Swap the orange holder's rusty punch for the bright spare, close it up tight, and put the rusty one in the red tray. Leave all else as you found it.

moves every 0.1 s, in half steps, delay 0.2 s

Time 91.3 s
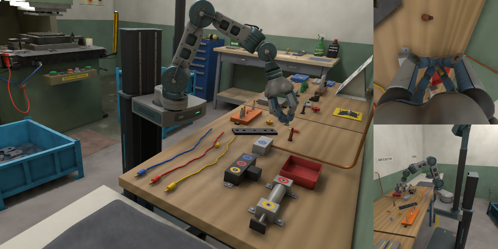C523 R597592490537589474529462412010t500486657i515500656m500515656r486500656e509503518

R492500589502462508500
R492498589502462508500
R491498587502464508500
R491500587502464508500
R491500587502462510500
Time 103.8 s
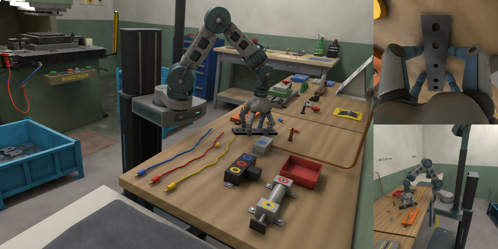C523 R579621520500600500436500423084t500448657i551500657m500551657r449500657e525508521

Rt500505500i495500500m500495500r505500500
Rt500499500i495500500m500501500r505500500
Rt500505499i492500498m500491498r507500498
Rt500516496i477500494m500476493r522500494
Rt500525492i465500487m500463486r536500487
Rt500526491i463500485m500461485r538500485
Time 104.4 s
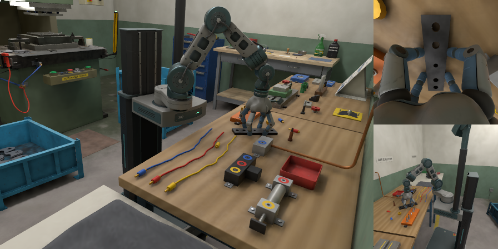C523 R579621520500600500436500423072t500455657i546500657m500546657r455500657e525508521

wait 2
R500480500m500463485
R500458500t500524492
R502426501
R500400502
R500390502500498500500
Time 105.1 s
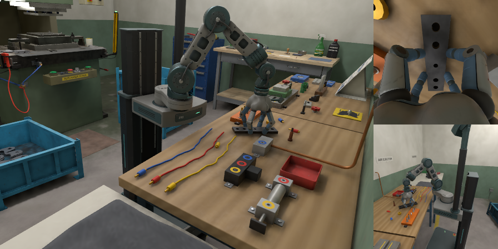C523 R579616520500600500436500423069t500456656i544500657m500544657r456500657e521506521

R499398504500496500500
R501422520500488500500
R502448539500480500500
R503474559500470500500
R503490569500464500500
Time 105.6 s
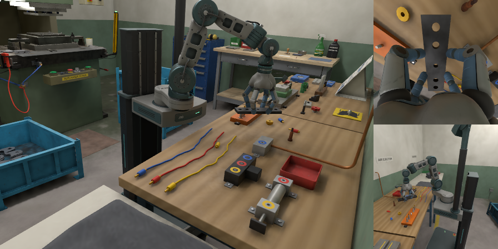C523 R580593523500600500440500420069t500456656i544500657m500544657r456500657e512502523

R501498574500462500500
R501498574500462500500
R501498574500462500500
R502498574502460501500
R502498574502460501500
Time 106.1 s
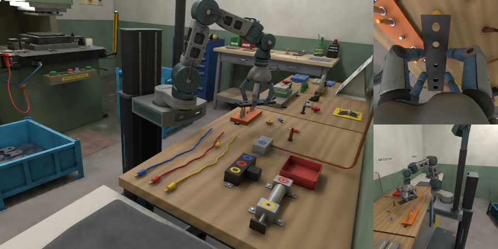C523 R580592541501600500469500405069t500456656i544500657m500544657r456500657e514502528

R502496574500462500500
R502494572500464498500
R500496566502466500500
R501506553502472500500
R500516539500480500500
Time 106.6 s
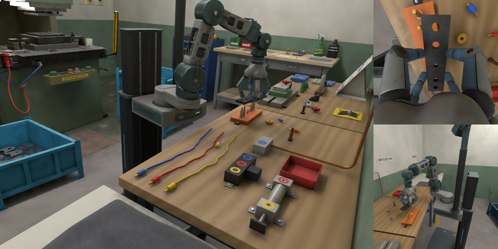C523 R581593560500600500503500400069t500456656i544500657m500544657r456500657e519502534

R500522523500488500500
R498522509
R500514500
R500502498
hold
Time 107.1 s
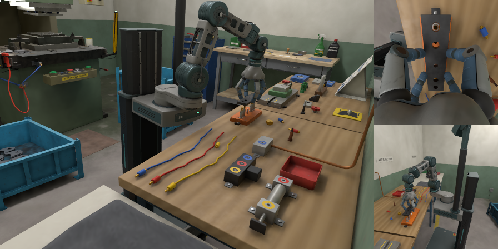C523 R581599568500600500517500401069t500456656i544500657m500544657r456500657e523503537

hold
hold
hold
R498496500500498500500
R498498500
R498500500
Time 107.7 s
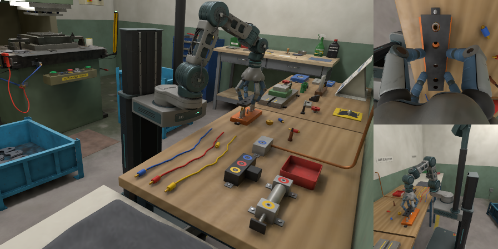C523 R581599568500600500517500401069t500456656i544500657m500544657r456500657e523503537

R498500499
R498502499
R500504500
R500506500
R500506500
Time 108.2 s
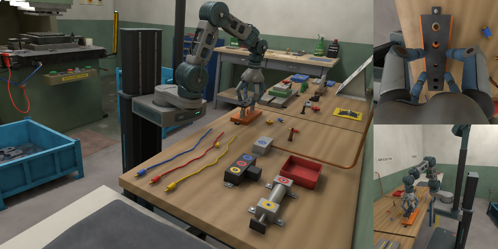C523 R581601568500600500517500402069t500456656i544500657m500544657r456500657e524504538

R498504499
R498504500
R500506500
R500506500
R500504500
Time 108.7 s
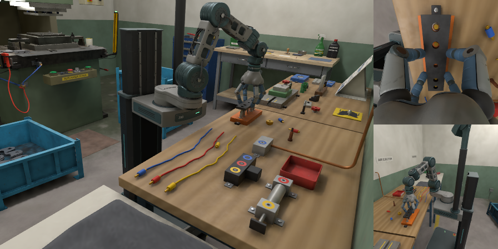C523 R581604568500600500517500402069t500456656i544500657m500544657r456500657e525504538

R498504500
R498506500
R500506500
R500506498m499463485e501510498
R500506498m499463485
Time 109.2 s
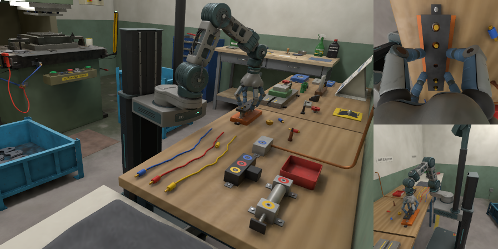C523 R581607568500600500517500402069t500456656i544500657m500544657r456500657e526505539

R498504500m499463485
R500504502m499463485
R498506500m499463485
R498506499m499463485
R500506500m499463484
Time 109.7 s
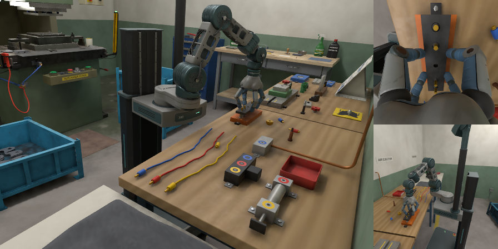C523 R581610568500600500517500402069t500456656i544500657m500544657r456500657e527506539

R500504500m499463484
R498500500m499463484
Rm499463484
Rm499463484
Rm499463484
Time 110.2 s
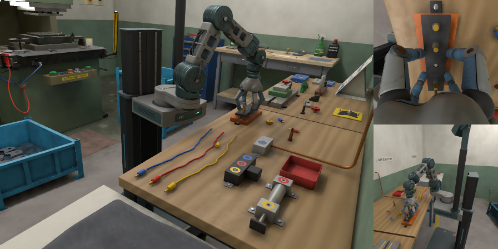C523 R581612568500600500517500402069t500456656i544500657m500544657r456500657e528507539

Rm499463484r537499484
R500496500m498463484
Rm498463484
R500498500m498463484
R500498500m498463484
R500500500m498463484
R500500500m498463484
R498502499m498463484r537499484
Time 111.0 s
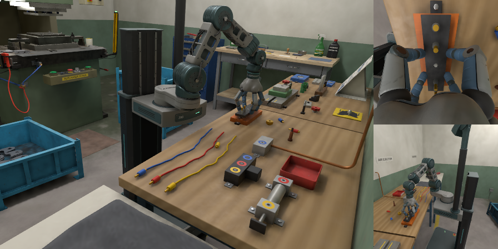C523 R581612568500600500517500402069t500456656i544500657m500544657r456500657e528507540

R498506499m498463484r537499484
R500508500m498463484r537499484
R500502500m498463484r537499484
Ri464499486m498463485
Ri464499486m498463485
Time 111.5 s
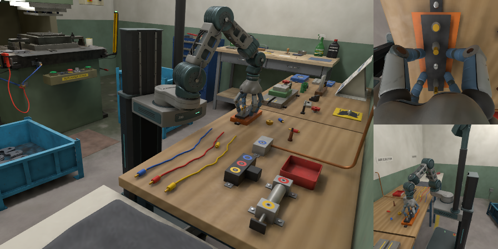C523 R581615568500600500517500402069t500456656i544500657m500544657r456500657e529508540

Ri464499486m498463485
R500494500i464499486m498463485
Ri464499486m498463485
Rm498463484r537499484
Rm498463484r537499484
R500500500t500520494i469499489m498468488r532499488
Rt500509498i486500497m499486497r514500497
Rt500499500i501500500m500501500r499500500
Rt500497500i503500500m500503500r497500500
Rt500496500i504500500m500504500r496500500
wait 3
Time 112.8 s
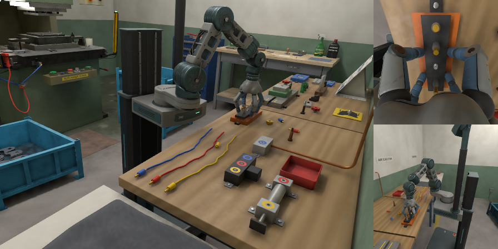C523 R581615568500600500517500402079t500451657i549500657m500549657r452500657e529508540

Rr499500500
R500490500t500499500i501500500m500501500
R500476500r498500500
R500456500
R498440500
R500434500t500499500
R500438500t500499500
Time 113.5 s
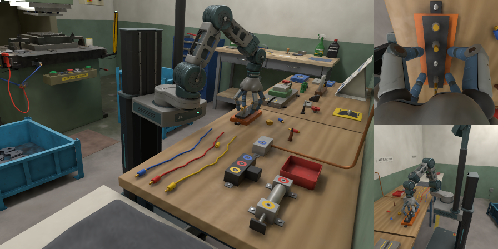C523 R581608568500600501517500402080t500451657i550500657m500550657r450500657e525505538

R500450500t500499500
R500466500t500499500
R500482500t500500501
R500494500
hold
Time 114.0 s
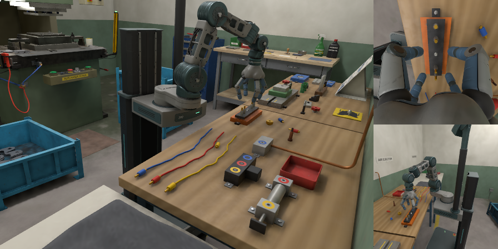C523 R581595568500600501517501402081t500449657i550500657m500550657r450500657e521503536

hold
Ri501500500
Rt500495501i508500502m500505502r492500502
Rt500483503i531500502m500518504r469500502
Rt500472503i548500497m500532503r446500493
Rt500466499i556500486m500537499r440500483
Ri541500484m500528496r459500484
